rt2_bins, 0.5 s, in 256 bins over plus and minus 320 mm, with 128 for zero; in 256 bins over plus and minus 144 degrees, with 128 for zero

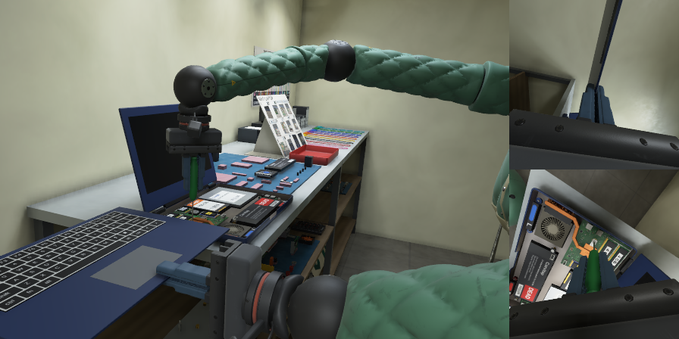R 808 292 108, 0 0 -100, 72 69 0, 17. L 654 613 89, 100 0 0, 0 0 100, 3. Base. Camera 392 999 343, 35 -91 -23, -93 -37 6

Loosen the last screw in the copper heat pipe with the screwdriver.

0 128 128 127 128 128 91 255 128 128 128 128 128 128 255 128 128 128
